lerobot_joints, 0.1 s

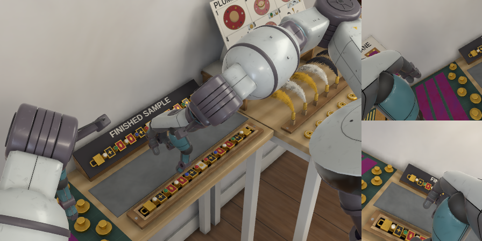R joints 145 36 -92 129 -113 86 -81, 633 20 940, 1 12 -99, 100 -4 1, 42, tips 22 15 148, 21 101 149, 9 54 93. L joints 129 70 -56 123 80 -97 49, 641 322 1079, 0 0 -100, -100 0 0, 119, tips 22 14 152, 30 -130 154, 6 -130 154. Torso joints 243. Base. Camera 72 514 1689, 55 -53 -64, -73 -69 -5
{"right_j1.pos": 144.6, "right_j2.pos": 36.1, "right_j3.pos": -92.0, "right_j4.pos": 129.0, "right_j5.pos": -112.6, "right_j6.pos": 85.8, "right_j7.pos": -80.7, "right_grip.pos": 35, "right_thumb_x.pos": 21.8, "right_thumb_y.pos": 15.1, "right_thumb_z.pos": 148.3, "right_index_x.pos": 21.3, "right_index_y.pos": 100.7, "right_index_z.pos": 149.4, "right_middle_x.pos": 8.8, "right_middle_y.pos": 54.1, "right_middle_z.pos": 93.0, "left_j1.pos": 129.5, "left_j2.pos": 69.8, "left_j3.pos": -55.9, "left_j4.pos": 122.7, "left_j5.pos": 80.4, "left_j6.pos": -96.5, "left_j7.pos": 48.9, "left_grip.pos": 100, "left_thumb_x.pos": 21.5, "left_thumb_y.pos": 13.6, "left_thumb_z.pos": 151.9, "left_index_x.pos": 29.9, "left_index_y.pos": -129.6, "left_index_z.pos": 153.6, "left_middle_x.pos": 5.8, "left_middle_y.pos": -130.1, "left_middle_z.pos": 154.5, "t1.pos": 243.4, "forward.pos": 0.0, "left.pos": 0.0, "turn_left.pos": 0.0}

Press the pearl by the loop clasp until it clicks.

{"done": true}
